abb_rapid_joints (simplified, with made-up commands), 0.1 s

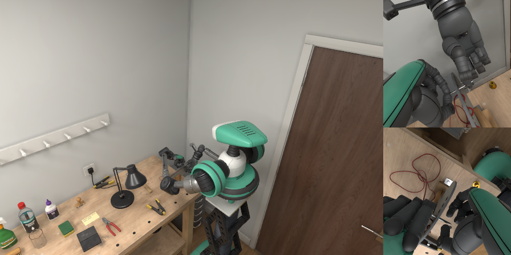R joints 9 13 -19 110 40 -92 128, 419 -22 159, 18 91 -37, 0 -37 -93, 7, tips 18 31 106, 18 62 108, 6 44 74, -10 41 66, -22 39 60. L joints 50 14 -52 68 84 -78 -54, 464 -33 159, -17 -8 -98, 4 100 -8, 0, tips 18 -39 106, 19 -51 108, 7 -45 63, -10 -43 56, -22 -42 51. Torso joints 456. Base. Camera -566 968 1406, 58 -62 -52, -72 -70 3
T_ROB_R: MoveAbsJ [8.6,12.6,-18.6,110.1,40.1,-92.1,127.7], v10, fine, tool0;
T_ROB_R: g_MoveTo 6.8;
T_ROB_R: Set_thumb [18.1,31.2,106.5];
T_ROB_R: Set_index [18.2,62.4,108.3];
T_ROB_R: Set_middle [6.4,43.6,73.9];
T_ROB_R: Set_ring [-9.9,40.5,66.2];
T_ROB_R: Set_little [-21.5,38.7,59.9];
T_ROB_L: MoveAbsJ [50.2,14.1,-51.7,67.6,84.0,-77.9,-54.3], v10, fine, tool0;
T_ROB_L: g_MoveTo 0.0;
T_ROB_L: Set_thumb [17.8,-38.6,106.2];
T_ROB_L: Set_index [19.1,-51.4,108.3];
T_ROB_L: Set_middle [6.5,-45.0,62.7];
T_ROB_L: Set_ring [-9.8,-42.8,55.7];
T_ROB_L: Set_little [-22.3,-42.0,50.7];
Set_torso [456.4];
Set_base [0.0,0.0,0.0];

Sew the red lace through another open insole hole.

T_ROB_R: g_MoveTo 6.5;
T_ROB_R: Set_thumb [17.9,30.4,107.3];
T_ROB_R: Set_index [18.4,62.6,108.3];
T_ROB_R: Set_middle [6.4,43.6,74.1];
T_ROB_R: Set_little [-21.3,38.7,59.9];
T_ROB_L: MoveAbsJ [49.6,14.6,-51.7,68.9,83.9,-77.9,-53.7], v60, fine, tool0;
T_ROB_L: Set_thumb [19.9,-55.6,95.2];
T_ROB_L: Set_index [23.1,-35.3,96.2];
T_ROB_L: Set_middle [6.5,-45.0,62.6];
T_ROB_L: Set_ring [-9.9,-43.0,55.6];
T_ROB_L: Set_little [-22.1,-42.0,50.6];
Set_base [-0.1,0.1,0.0];
